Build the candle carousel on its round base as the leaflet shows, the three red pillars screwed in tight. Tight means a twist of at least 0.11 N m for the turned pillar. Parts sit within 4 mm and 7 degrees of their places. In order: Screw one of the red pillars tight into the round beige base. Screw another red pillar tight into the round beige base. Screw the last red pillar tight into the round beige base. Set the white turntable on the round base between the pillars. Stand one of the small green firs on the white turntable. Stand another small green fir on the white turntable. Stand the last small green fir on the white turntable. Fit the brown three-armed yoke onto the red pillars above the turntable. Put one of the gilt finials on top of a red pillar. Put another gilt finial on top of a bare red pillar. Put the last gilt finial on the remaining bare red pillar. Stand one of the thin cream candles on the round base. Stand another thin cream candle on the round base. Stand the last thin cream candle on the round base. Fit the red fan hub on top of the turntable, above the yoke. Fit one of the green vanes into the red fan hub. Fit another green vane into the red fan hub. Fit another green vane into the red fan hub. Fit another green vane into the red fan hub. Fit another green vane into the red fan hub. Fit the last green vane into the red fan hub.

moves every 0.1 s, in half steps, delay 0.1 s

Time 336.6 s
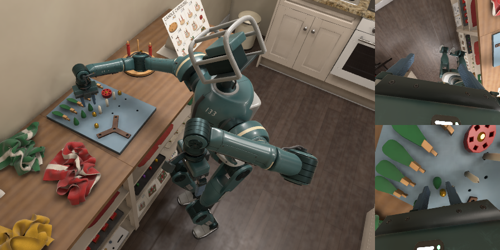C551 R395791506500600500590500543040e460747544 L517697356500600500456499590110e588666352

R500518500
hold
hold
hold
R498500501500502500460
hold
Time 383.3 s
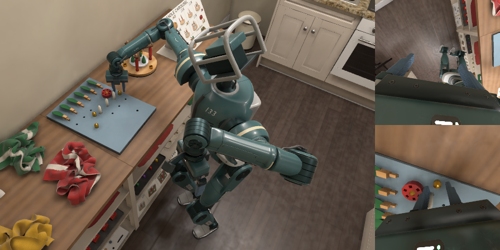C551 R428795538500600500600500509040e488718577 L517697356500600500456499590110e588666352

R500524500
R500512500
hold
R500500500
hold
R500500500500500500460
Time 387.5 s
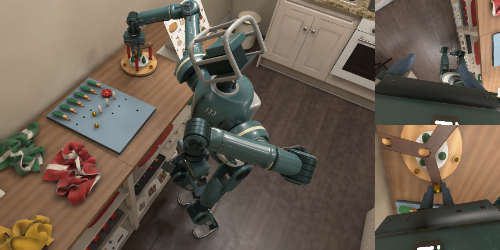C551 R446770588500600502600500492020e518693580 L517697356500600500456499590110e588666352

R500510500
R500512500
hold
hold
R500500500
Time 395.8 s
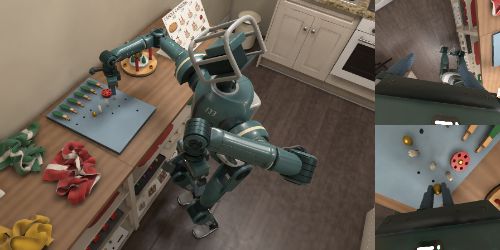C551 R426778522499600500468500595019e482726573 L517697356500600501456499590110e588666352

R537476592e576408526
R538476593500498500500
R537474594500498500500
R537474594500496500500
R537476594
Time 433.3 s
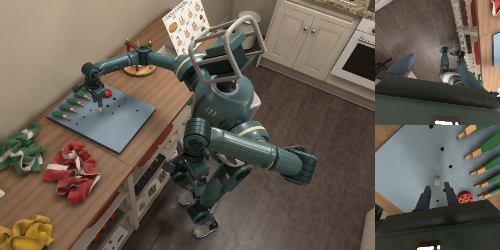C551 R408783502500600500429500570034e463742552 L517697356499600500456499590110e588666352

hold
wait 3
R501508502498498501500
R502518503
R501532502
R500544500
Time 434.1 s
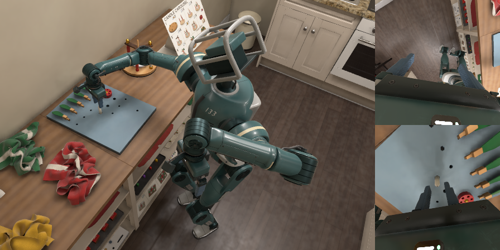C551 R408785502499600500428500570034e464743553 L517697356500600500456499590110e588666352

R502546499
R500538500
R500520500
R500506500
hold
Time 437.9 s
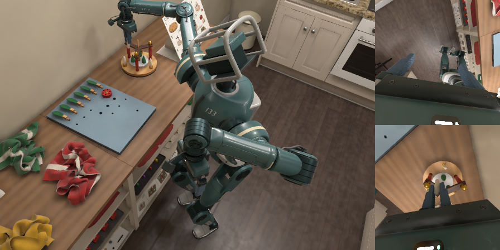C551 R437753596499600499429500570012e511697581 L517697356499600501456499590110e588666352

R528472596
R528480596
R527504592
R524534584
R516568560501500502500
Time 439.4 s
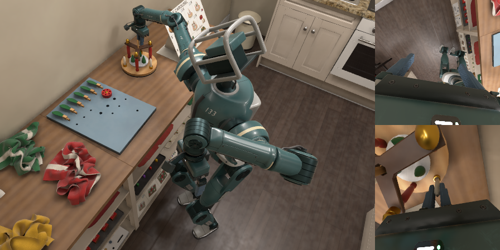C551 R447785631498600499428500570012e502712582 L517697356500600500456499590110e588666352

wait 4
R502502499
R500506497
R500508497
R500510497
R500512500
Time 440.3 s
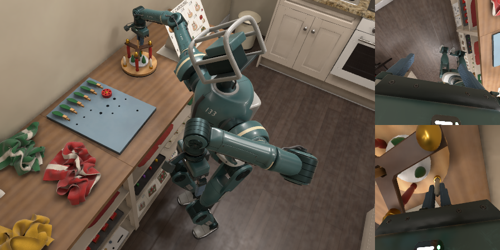C551 R447786630498600499429500570012e503712582 L517697356500600500456499590110e588666352

R500512500500498500500
R500510500
R500510500
R500510500
R500510500
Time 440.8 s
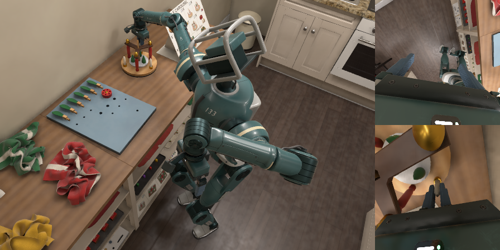C551 R447789630498600499428500569012e502713582 L517697356500600500456499590110e588666352

R500508500
R500504500
hold
hold
R500500500500500500514
hold
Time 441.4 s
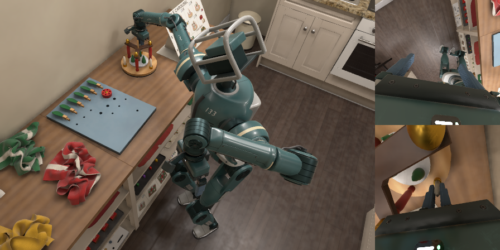C551 R447791630499600499428500569012e501714582 L517697356500600500456499590110e588666352

hold
hold
hold
hold
R500494500
R500482500
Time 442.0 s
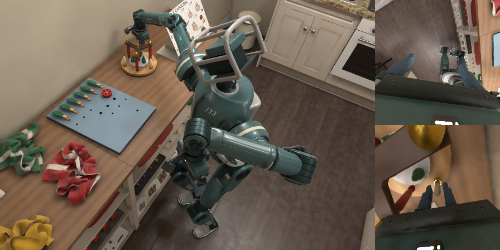C551 R447791630499600499428500569026e501714582 L517697356500600500456499590110e588666352

R500470500
R500460500e514492502
R500446500e517490503
R500428500
R500416500
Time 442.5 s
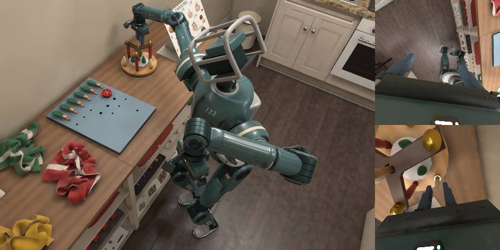C551 R447779630498600499428500569026e504711582 L517697356500600500456499590110e588666352

R499414498
R500426500
R500446500
R500468500
R500486500
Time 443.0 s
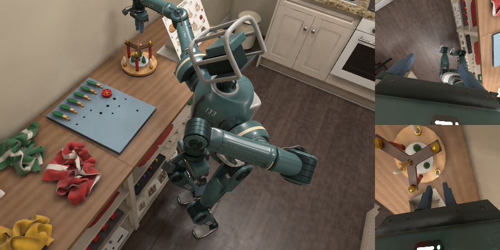C551 R447760630498600499428500569026e506705582 L517697356500600500456499590110e588666352

hold
hold
hold
B501501505
B505503519
B510506537
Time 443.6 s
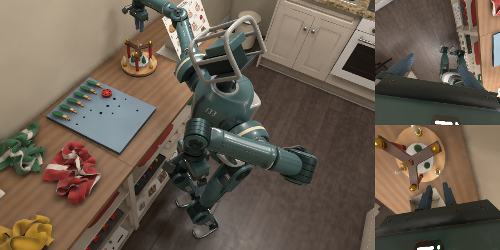C551 R447759629499600499428500569026e505705581 L518697356500600500456499590110e588666352

B514509550
B516510555
B514510551
B510507538
B505503519
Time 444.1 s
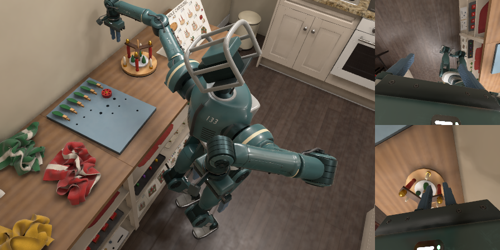C551 R414759599499600499417500555026e480705562 L533698342499600500440499580110e603666351

hold
hold
hold
hold
hold
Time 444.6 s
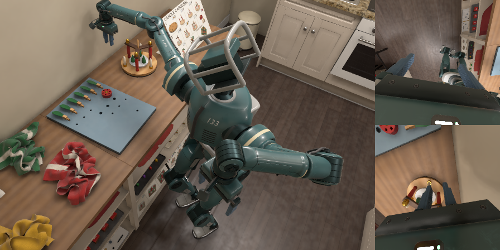C551 R409759594499600498415500552026e476705558 L536697341499600500438499578110e606666352

hold
R501500482500512500540
R502500460500524500540
R503514437500536500540
R504532420500548500534
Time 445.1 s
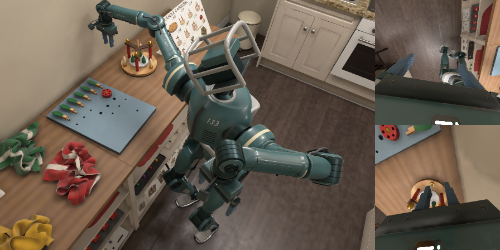C551 R409759589499600499420500560038e479703559 L536697341499600500438499578110e606666352

R503542411500554500500
R503544413500556500500
R503544413499554498500
R503544413499554498500
R503544411500554500500
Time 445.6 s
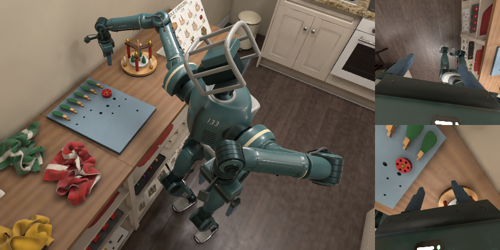C551 R410769566499600500458500591070e484698560 L536697341499600500438499578110e606666352

R503546413500556500500e485504496
R503548413500556500500
R501550419500554500500
R501552434497548499500
R502552451497538499500
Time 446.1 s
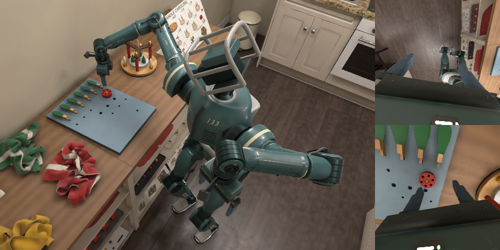C551 R411783542500600501509499600072e479698558 L536697341499600500438499578110e606666352

R502540475500522500500
R501524493
R500510500
hold
hold
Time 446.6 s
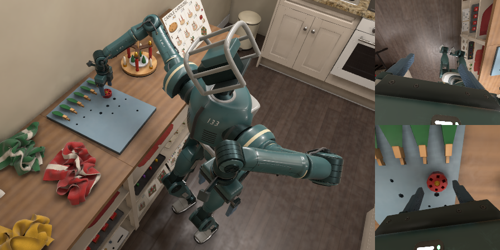C551 R411792535500600500527500596072e475701557 L536697341499600500438499578110e606666352

hold
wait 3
R498508501500508500500
R496518500500516500500
R496524500500514500500
R498526501
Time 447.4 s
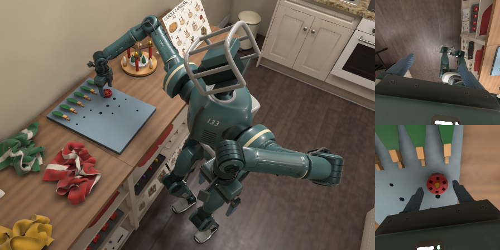C551 R411794535500600500534500594072e474702556 L536697341499600500438499578110e606666352

R500526500
R500520500
R500510500
R500504500
hold
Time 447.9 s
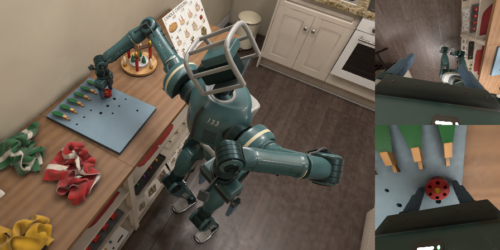C551 R410799535500600500535500594072e471704556 L536697341499600500438499578110e606666352

hold
R500500500500500500460
R500500500500500500460
R500500500500500500460
R500500500500500500460
R500500500500500500460
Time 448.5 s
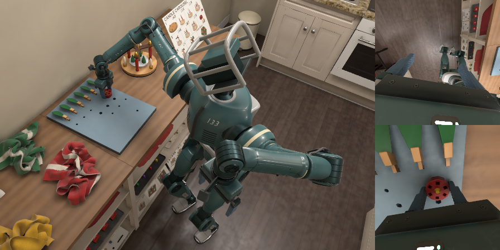C551 R410800535500600500535500594054e471705556 L536697341499600500438499578110e606666352

R500500500500500500490
R500500500500500500490
R500500500500500500490
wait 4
R503476503
R507454510500504500500
R519442538500508500500
R533442564500512500500e554460513
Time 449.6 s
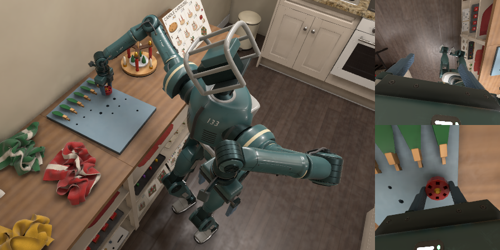C551 R412793537500600500537500593054e474702556 L536697341499600500438499578110e606666352

R539444579500514500500
R541448583500516500500
R543450584500516500500
R543450584500514500500
R542448584500514500500
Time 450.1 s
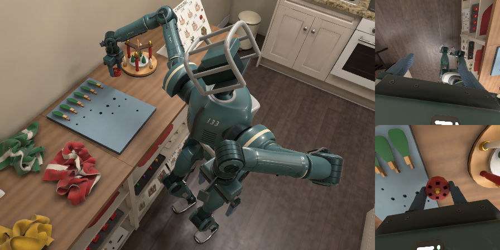C551 R423778560499600500549500587054e490691559 L536697341499600500438499578110e606666352

R542448584499514498500e547488503
R541450583499514498500e543494503
R541450583502514499500e536494502
R543450584502516499500
R543450584500516500500
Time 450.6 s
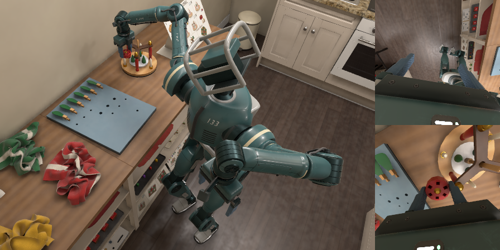C551 R435764583500600500561500580054e502687559 L536697341499600500438499578110e606666352

R542450584500514500500
R541452583502514499500
R536472572502514499500
R530494559500512500500
R515510535
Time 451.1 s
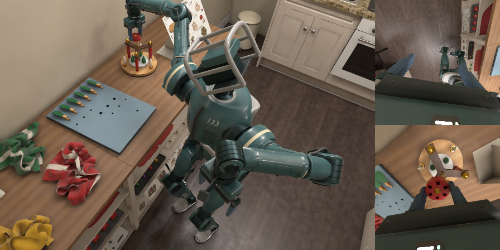C551 R446753604500600500571500570054e506687560 L536697341499600500438499578110e606666352

R506518513
hold
R499504498
hold
hold
hold
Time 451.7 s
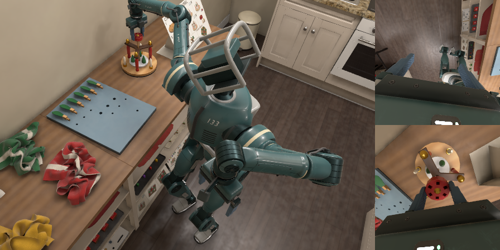C551 R447756607500600500572501569054e506690561 L536697341499600500438499578110e606666352

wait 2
R498502501
R496506502502500499500
R497510503
R498510501
R498510501
R500510500
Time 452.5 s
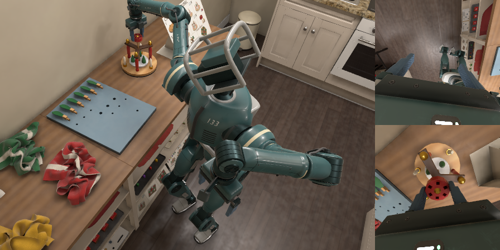C551 R446758608500600500572500569054e505690561 L536697341499600500438499578110e606666352

R500510500
R500510500
R500512500
R500512500
R500510500
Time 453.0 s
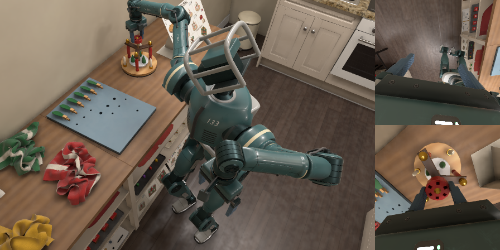C551 R446761608500600501572500569054e505691562 L536697341499600500438499578110e606666352

R500506500
hold
hold
R500500500500500500514
hold
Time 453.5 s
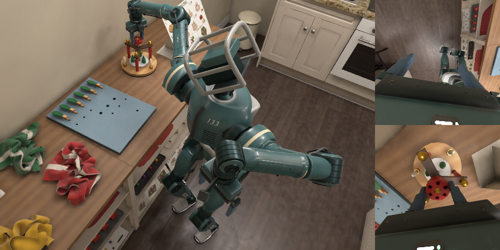C551 R446762608500600501572500569054e505692562 L536697341499600500438499578110e606666352

hold
hold
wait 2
R500488500500496500500
R500468500500488500500
R492456492500472500500
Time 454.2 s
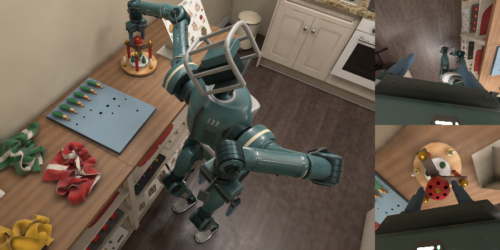C551 R446761608500600501571500570068e505691562 L536697341499600500438499578110e606666352

R481458478499450498500
R471472465499436498500
R464494457500432500500e497506503
R461510456500432500500
R461518456500432500500
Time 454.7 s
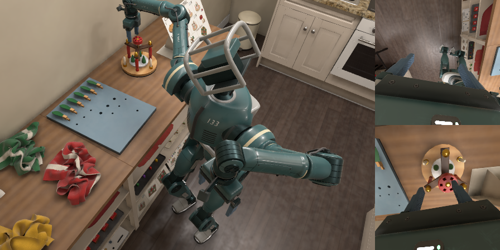C551 R441753601500600501531499595068e504689561 L536697341499600500438499578110e606666352

R463522455500432500500
R462524453498432501500
R464526457497432499500
R464526457499432498500
R464526457500432500500
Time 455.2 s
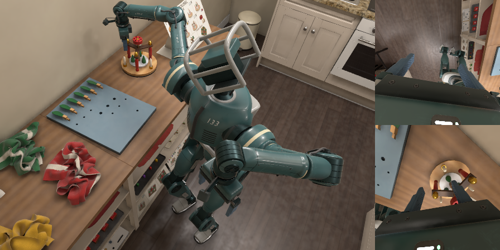C551 R430759589500600500466500594068e500693562 L536697341499600500438499578110e606666352

R464526457498432501500
R464526457500432500500
R464528457500432500500e475526502
R464526457500432500500
R462526458500432500500
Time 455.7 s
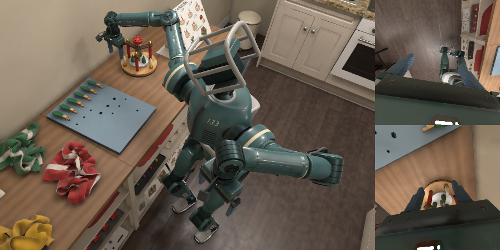C551 R420766576500600500415500553068e493699563 L536697341499600500438499578110e606666352

R464526457500432500500
R464526457500432500500
R464526457498432501500
R464528457498432501500
R464528459500434500500
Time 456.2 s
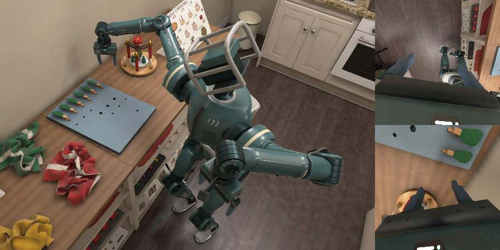C551 R410773564499600500401499490068e484704562 L536697341499600500438499578110e606666352

R464530459500434500500
R467534460500432500500
R469538464500432500500
R474542470500434500500
R479550477500436500500
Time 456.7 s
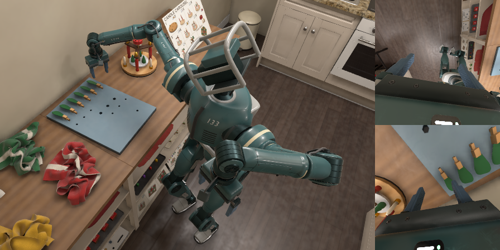C551 R400782553500600500427499432068e474711558 L536697341499600500438499578110e606666352

R489546485500452500500
R496534495500478500500
R499518498
R500506500
hold
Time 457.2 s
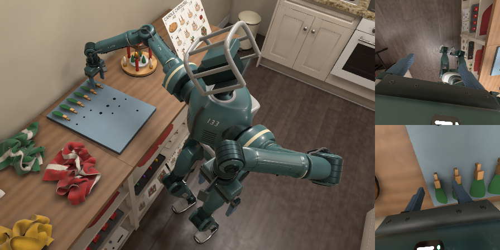C551 R397792550500600500455500411068e469714556 L536697341499600500438499578110e606666352

hold
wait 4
R502506499500498500460e497490497 Le503492497
R504512498502498499460
R502510499502500499460
R500508500500500500500
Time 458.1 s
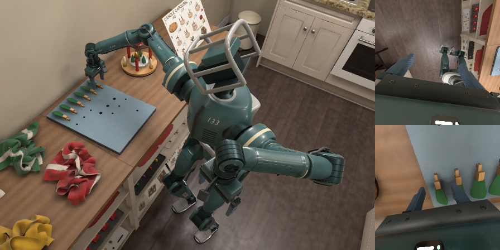C551 R397794550500600500455500411058e468713556 L536697341499600500438499578110e606665351

R500514500
R502524499
R500526500
R500522500
hold
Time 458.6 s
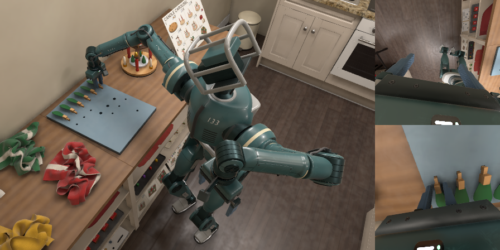C551 R397799550500600500455500411027e467714555 L536697341499600500438499578110e607666351

hold
R500500500
hold
R500500500500500500473
R500500500
hold
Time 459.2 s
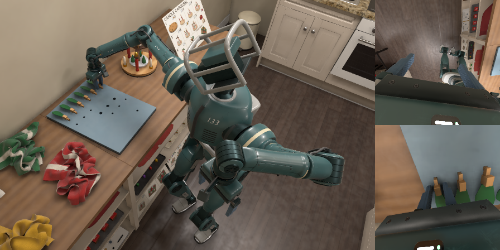C551 R397800550500600500455500411024e466714555 L536697341499600500438499578110e606665351

hold
hold
hold
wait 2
R500488500
R500472500
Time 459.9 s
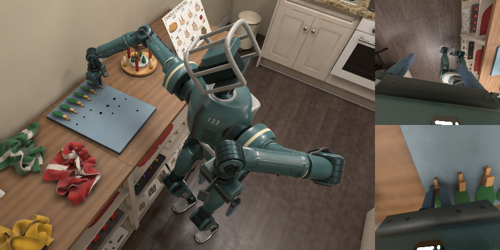C551 R397800549500600500455500411013e466714555 L536697341499600500438499578110e606665351

R502452504500502500500
R506438508500506500500
R518428525500512500500
R529424546500518500500
R541430563500520500500e553468520
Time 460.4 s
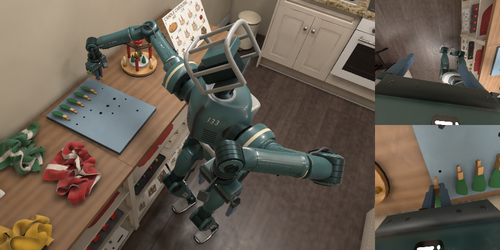C551 R400784554500600501449500414013e472710557 L536697341499600500438499578110e606665351

R549440570500518500500e557474521
R551448576502518499500
R553454580502520499500
R553456580502520499500
R553454580503518501500
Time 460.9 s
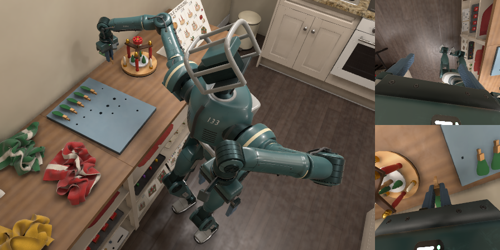C551 R414768574500600501434501425013e486702562 L536697341499600500438499578110e607665351

R553454580501518502500
R553456580500520500500
R553456580502520499500
R553456581502518499500
R553456581502518499500e513500501
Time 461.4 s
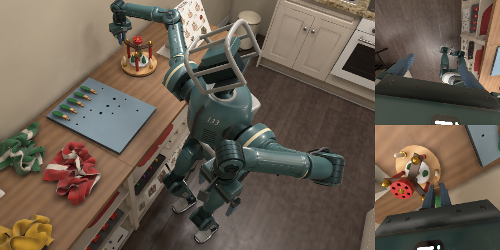C551 R429756597499600502421501438013e497697563 L536697341499600500438499578110e607665351

R553460580502518499500
R547476573502518499500
R540494561502514499500
R522510536502508499500
R507516512
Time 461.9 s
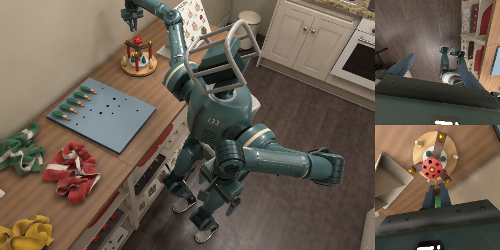C551 R441749616500600503413501451013e498697563 L536697341499600500438499578110e606666351

R500512500
hold
hold
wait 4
R500504500
R501508502499502503500
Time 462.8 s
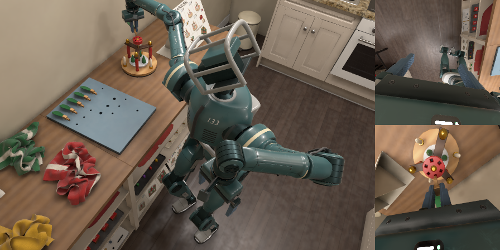C551 R442752616500600504413502451013e498698564 L536697341499600500438499578110e606666351

R501510502
R501510502
R500512500
R499512498
R500512500
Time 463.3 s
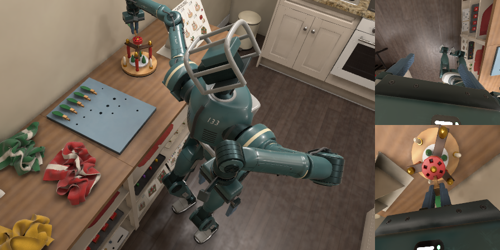C551 R442755617499600503412501452013e498700564 L536697341499600500438499578110e606666351

R500510500
R500510500
R500508500
R500504500
R500502500
